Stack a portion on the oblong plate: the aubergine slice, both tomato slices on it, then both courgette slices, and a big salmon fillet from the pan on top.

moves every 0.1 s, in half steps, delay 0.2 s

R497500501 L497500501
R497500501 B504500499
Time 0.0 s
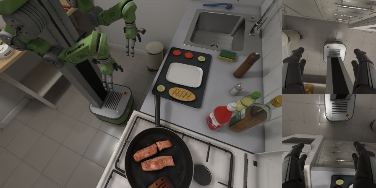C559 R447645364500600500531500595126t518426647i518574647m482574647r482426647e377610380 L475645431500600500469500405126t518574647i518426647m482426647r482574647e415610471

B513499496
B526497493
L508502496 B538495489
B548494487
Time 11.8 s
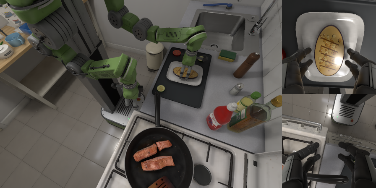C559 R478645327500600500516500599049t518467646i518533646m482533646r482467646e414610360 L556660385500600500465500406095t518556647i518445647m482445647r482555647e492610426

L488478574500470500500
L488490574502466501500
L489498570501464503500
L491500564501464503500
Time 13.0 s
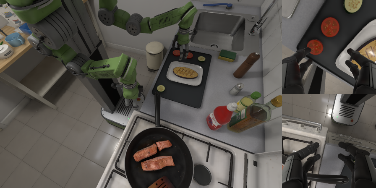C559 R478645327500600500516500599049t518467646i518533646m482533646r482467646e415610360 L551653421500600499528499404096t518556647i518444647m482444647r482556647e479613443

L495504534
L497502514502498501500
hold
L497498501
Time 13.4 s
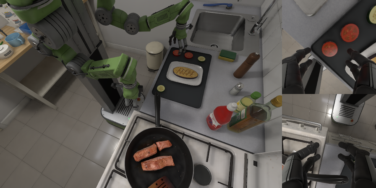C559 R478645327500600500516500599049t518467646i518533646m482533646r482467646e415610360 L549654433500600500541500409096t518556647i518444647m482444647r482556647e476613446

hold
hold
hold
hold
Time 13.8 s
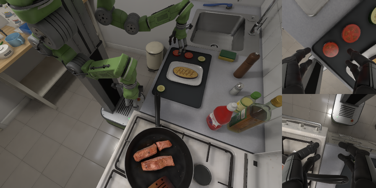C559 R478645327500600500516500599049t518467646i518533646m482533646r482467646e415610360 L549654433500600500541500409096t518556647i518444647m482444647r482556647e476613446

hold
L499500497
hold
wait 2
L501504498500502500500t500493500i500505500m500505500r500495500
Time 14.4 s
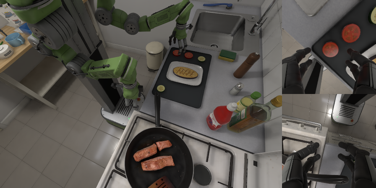C559 R478645327500600500516500599049t518467646i518533646m482533646r482467646e415610360 L549654433500600500541500409096t518556647i518444647m482444647r482556647e476613446

L504510495500506500500t500487500i500510500m500511500r500489500
L507518492498510499500i500511500m500511500r500489500
L507526492498512499500i500511500m500512500r500489500
L504528495500510500500t500497500i500504500m500505500r500495500
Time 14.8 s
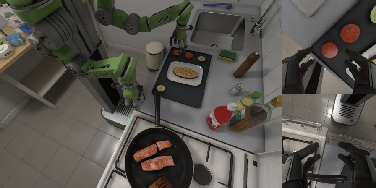C559 R478645327500600500516500599049t518467646i518533646m482533646r482467646e415610360 L550656432500600500539500408081t518547647i518450647m482451647r482550647e477614446

L500528500t500498500i500505500m500505500r500495500
L497524501t500506500i500502500
L497518501t500501499i500508499m500507499r500492499
L498514499t500499500i500501500m500501500r500499500
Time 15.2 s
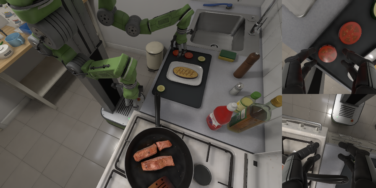C559 R478645327500600500516500599049t518467646i518533646m482533646r482467646e415610360 L551662431499600500534500406069t518542647i518457647m482459647r482542647e478617445

L500510500t500494500i500503500m500503500r500497500
Lt500498500i500499500m500498500r500502500
L497500501t500498500m500498500
Lt500499500i500499500r500502500
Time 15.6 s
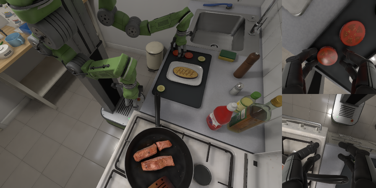C559 R478645327500600500516500599049t518467646i518533646m482533646r482467646e415610360 L551664431500600500534500406065t518541647i518461647m482462647r482538647e477618445

hold
Lt500497500i500503500m500503500r500498500
Lt500492500i500508500m500509500r500491500
Lt500488500i500512500m500512500r500488500
Lt500488500i500512500m500511500r500488500
Lt500497500i500504500m500504500r500496500
Lt500497499i500505499m500505499r500496499
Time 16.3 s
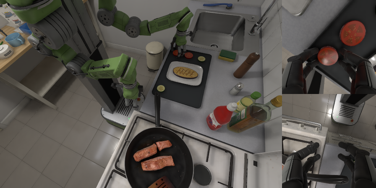C559 R478645327500600500516500599049t518467646i518533646m482533646r482467646e415610360 L551664431500600500534500406051t518533647i518466647m482467647r482533646e477619446

Lt500497499i500505499m500505499r500496499
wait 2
L498478499
L500454494
L506436468501498498500
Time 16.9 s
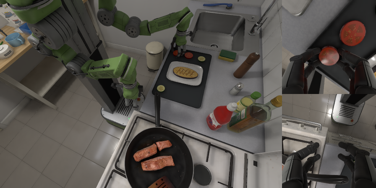C559 R478645327500600500516500599049t518467646i518533646m482533646r482467646e415610360 L551664431500600500534500406044t518530647i518470647m482470647r482530646e477619446

L514436439500494500500
L520456410500490500500e541466465
R498500499 L524480392500488500500e546476457
L526498386500488500500e546486450
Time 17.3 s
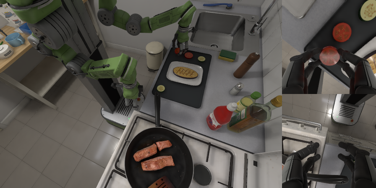C559 R478645327500600500516500599049t518467646i518533646m482533646r482467646e415610360 L552654425500600500535500406044t518530647i518470647m482471647r482530646e481613443

L526500384498486499500e550494447
L526498384496486499500
L524498390499488497500
L520504410499492497500
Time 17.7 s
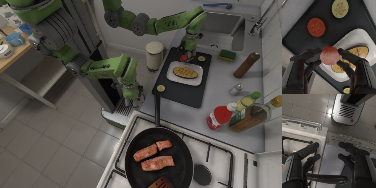C559 R478645327500600500516500599049t518467646i518533646m482533646r482467646e414610360 L558652403499600501544501410044t518530647i518470647m482471647r482530646e491609433

L513512430
L506510462
L503504486
L500500500
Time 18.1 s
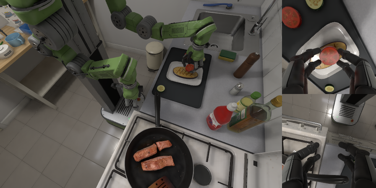C559 R478645327500600500516500599049t518467646i518533646m482533646r482467646e414610360 L563653384499600501549501413044t518530647i518470647m482471647r482529646e499607423

hold
L499498502498498499500
hold
hold
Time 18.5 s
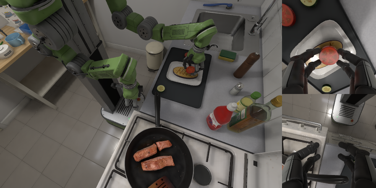C559 R478645327500600500516500599049t518467646i518533646m482533646r482467646e414610360 L563654382500600500549500413044t518530647i518470647m482471647r482529646e499607422

hold
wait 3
L497498503
hold
hold
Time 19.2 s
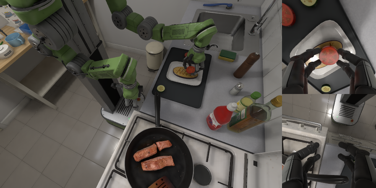C559 R478645327500600500516500599049t518467646i518533646m482533646r482467646e414610360 L563653382500600500550500413044t518530647i518470647m482471647r482529646e499608422

hold
L500512500
L503524499
L501530498
L500524500
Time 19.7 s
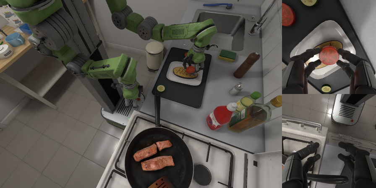C559 R478645327500600500516500599049t518467646i518533646m482533646r482467646e414610360 L563654382500600500550500413044t518530647i518470647m482471647r482529646e499608422

L497514501
hold
hold
hold
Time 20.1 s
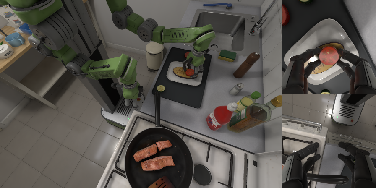C559 R478645327500600500516500599049t518467646i518533646m482533646r482467646e414610360 L564659381500600500550500413044t518530647i518470647m482471647r482529646e499610422

Lt500501500i500501500m500500499r500500499
L499494502t500507500i500493500m500493500r500507500
L499490502t500511500i500489500m500488500r500511500
L499476504t500510500i500489500m500489500r500511500
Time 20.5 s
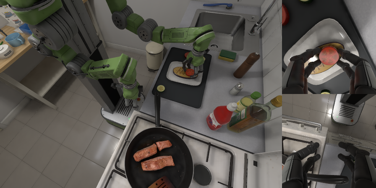C559 R478645327500600500516500599049t518467646i518533646m482533646r482467646e414610360 L564659381500600500550500413045t518531647i518470647m482470646r482530646e499611422

L498462512r500507500
L502456537
L505462565500498500500
L509476587502496501500
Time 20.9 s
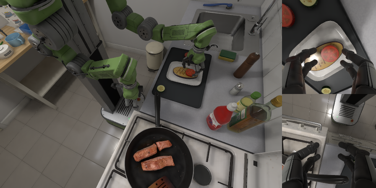C559 R478645327500600500516500599049t518467646i518533646m482533646r482467646e414610360 L564654383500600500550500413066t518541647i518459647m482459646r482541646e499609422

L511490599502494501500
L512498603502494501500
L512502603500492500500
L510502601500492500500
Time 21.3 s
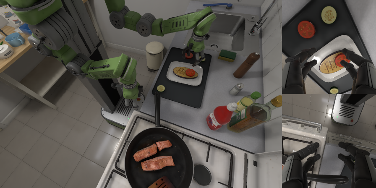C559 R478645327500600500516500599049t518467646i518533646m482533646r482467646e414610360 L566650400501600500552500415067t518542647i518459647m482459646r482541646e498607430

L509506594502494501500
L507514572502496501500
L503522547
L501516523
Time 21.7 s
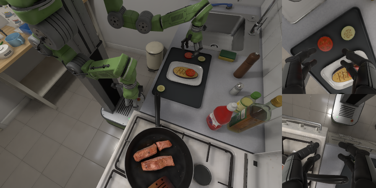C559 R478645327500600500516500599049t518467646i518533646m482533646r482467646e414610360 L568651420500600500556499417067t518542647i518459647m482459646r482541646e496608438

L499508508
L499500502
hold
L497498501
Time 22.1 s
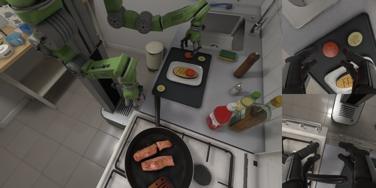C559 R478645327500600500516500599049t518467646i518533646m482533646r482467646e414610360 L568654425500600500557500418067t518542647i518459647m482459646r482541646e495610441

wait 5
L498500499
hold
L498498499
hold
hold
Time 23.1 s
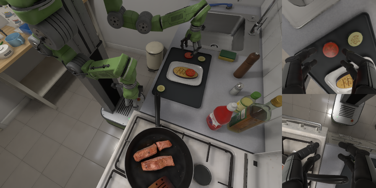C559 R478645327500600500516500599049t518467646i518533646m482533646r482467646e414610360 L568654425500600500557500418067t518542647i518459647m482459646r482541646e495610441

L503512497
L506526494
L506538494
L503542497
L500536500
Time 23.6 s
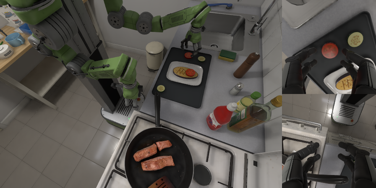C559 R478645327500600500516500599049t518467646i518533646m482533646r482467646e414610360 L569657424500600500557500418067t518542647i518459647m482459646r482541646e496611441

L500524500
hold
hold
L497500501
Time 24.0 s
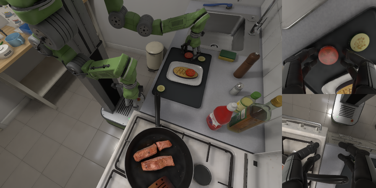C559 R478645327500600500516500599049t518467646i518533646m482533646r482467646e414610360 L570664423500600500557500418067t518542647i518459647m482459646r482541646e496615440

hold
L497500501
hold
hold
L497502501
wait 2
Lt500494500i500505500m500506500r500494500
Lt500489500i500511500m500511500r500489500
Lt500488500i500512500m500512500r500488500
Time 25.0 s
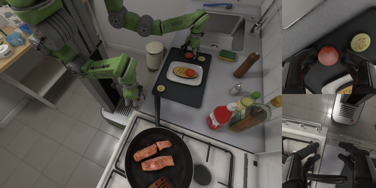C559 R478645327500600500516500599049t518467646i518533646m482533646r482467646e414610360 L570664423500600500557500418067t518542647i518459646m482459646r482541646e496615440

Lt500489500i500512500m500512500r500488500
Lt500495500i500505500m500505500r500495500
Lt500495500i500505500m500505500r500495500
Li500505500
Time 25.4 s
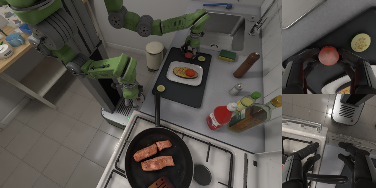C559 R478645327500600500516500599049t518467646i518533646m482533646r482467646e415610360 L570664423500600500557500418046t518530647i518468647m482469646r482531646e496615440

hold
Lt500498499m500505500
Li500503500m500502500r500499500
Lt500495499i500505499m500504499r500496499
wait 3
L497482501
L495460496
L484438478500510500500
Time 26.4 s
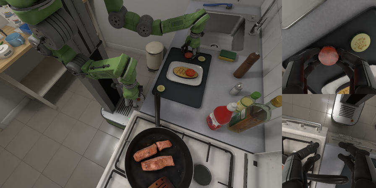C559 R478645327500600500516500599049t518467646i518533646m482533646r482467646e415610360 L570664423500600500557500418043t519528647i518469647m482469647r482528646e496615440

L470434456500520500500
L458452435500530500500
L452478423499534502500
L449496419499536502500
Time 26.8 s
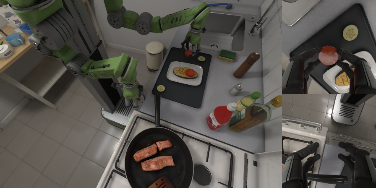C559 R478645327500600500516500599049t518467646i518533646m482533646r482467646e414610360 L567653418501600500549500413043t519527647i518469647m482469647r482528646e495610439

L448498421499538502500
L449500419500538500500
L449502419500534500500
L454506430498526499500
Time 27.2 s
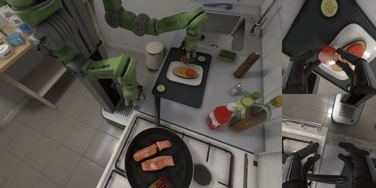C559 R478645327500600500516500599049t518467646i518533646m482533646r482467646e414610360 L557652401500600500525500403043t519527647i518469647m482469647r482528646e490609434

L465510448497516501500
L480508472499508502500
L493502489
L496500499
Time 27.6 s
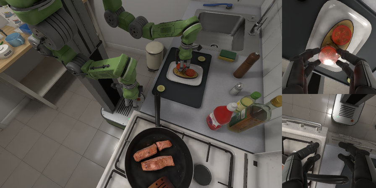C559 R478645327500600500516500599049t518467646i518533646m482533646r482467646e414610360 L549653388500600500509500400042t519527647i518469647m482469647r482528646e486610430

L497500501
L497500501498500499500
hold
hold
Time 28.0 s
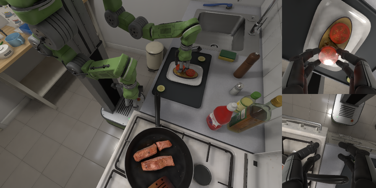C559 R478645327500600500516500599049t518467646i518533646m482533646r482467646e414610360 L548654387500600500508500400042t519527647i518469647m482469647r482528646e486610429

hold
L501510498
L503522497
L501526496
L500522500
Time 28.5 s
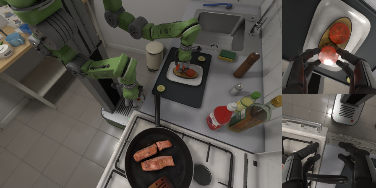C559 R478645327500600500516500599049t518467646i518533646m482533646r482467646e414610360 L548655387500600500508500400042t519527647i518469647m482469647r482528646e486611429

L497512501
hold
L497500501
hold
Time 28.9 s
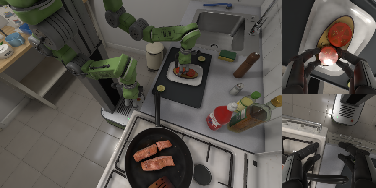C559 R478645327500600500516500599049t518467646i518533646m482533646r482467646e414610360 L549659386500600500508500400042t519527647i518469647m482469647r482528646e486613429

Lt500497499i500504499
L499498502t500501500i500501500m500501500r500501500
Lt500509500i500494500m500494500r500508500
L499494502t500513500i500490500m500490500r500513500
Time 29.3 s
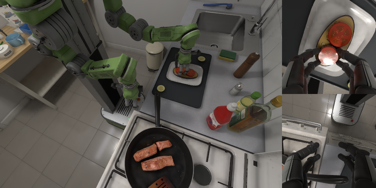C559 R478645327500600500516500599049t518467646i518533646m482533646r482467646e414610360 L549659386500600500508500400043t519527647i518469647m482469647r482528646e486613429

L497490501t500512499i500490500m500490500r500512500
L497480501
L497472501i500497500
L500478500r500501500
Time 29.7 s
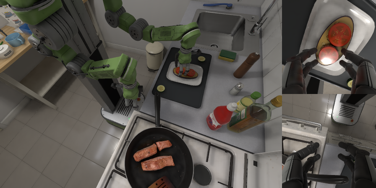C559 R478645327500600500516500599049t518467646i518533646m482533646r482467646e414610360 L549658386500600500508500400065t519540647i518460647m482461647r482540646e486613429

L499490502
hold
hold
hold
Lt500505502i500495501m500495501r500505501
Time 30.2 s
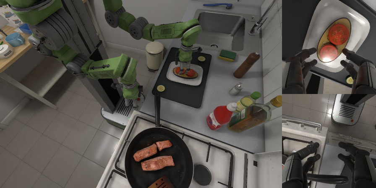C559 R478645327500600500516500599049t518467646i518533646m482533646r482467646e414610360 L549655387500600500508500400068t519542646i518459647m482459647r482541646e487611429

Lt500511503i500485502m500484502r500515502
Lt500525502i500475501m500475501r500524502
Lt500524500i500474499m500473499r500525500
Lt500519498i500481498m500481498r500519498
Lt500509498i500490498
hold
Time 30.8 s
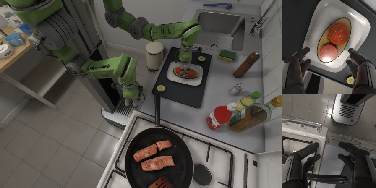C559 R478645327500600500516500599049t518467646i518533646m482533646r482467646e414610360 L549655387500600500508500400113t519565649i518436649m482436648r482564649e487611429

Lt500502499
L499496502t500495500i500502500m500503500r500498500
L509482510t500489500i500508500m500509500r500492500
L525468519t500488500i500511500m500511500r500489500
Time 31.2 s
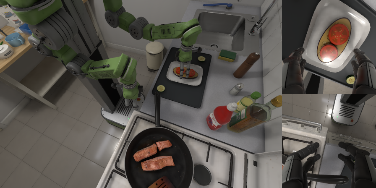C559 R478645327500600500516500599049t518467646i518533646m482533646r482467646e414610360 L549655387500600500508500400126t519574647i518426647m482426647r482573647e487611429

L551470536500504500500t500491499i500511499m500511499r500489499
L573484552500508500500t500494499i500510499m500510499r500490499
L585496560500510500500t500495500i500511500m500511500r500489500
L588498564501512498500t500495500i500512500m500512500r500488500
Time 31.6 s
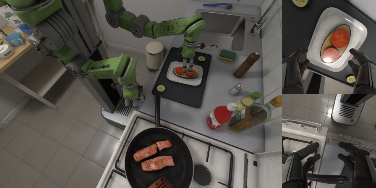C559 R478645327500600500516500599049t518467646i518533646m482533646r482467646e414610360 L554650390500600500507500400108t519561647i518437647m482437647r482562647e490607429

L588498564501514498500t500494500i500512500m500512500r500488500
L585498562501514498500t500493500i500512496m500512496r500488496
L581508559499512497500t500492500i500512491m500512491r500488491
L574522555499510497500t500492500i500513486m500513485r500487485
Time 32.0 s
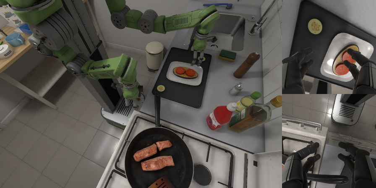C559 R478645327500600500516500599049t518467646i518533646m482533646r482467646e414610360 L572650403499600500499500400088t519554647i518451647m482451647r482549647e502603431

L552536539499508497500t500492496i500505493m500504493r500496493
L527542520t500491492i500504493m500503493r500497493
L508532507t500491489i500502496m500502496r500498496
Lt500493491
